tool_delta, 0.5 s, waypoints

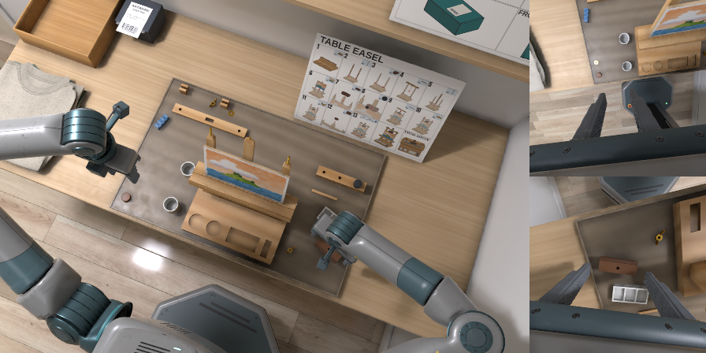R 184 1373 198, 0 100 0, -74 0 68, 104. L -324 1089 326, 0 100 0, 93 0 -37, 44. Camera 1455, 0 96 28, 100 0 0

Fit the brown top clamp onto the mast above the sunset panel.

R500499542500500500500 L500500500
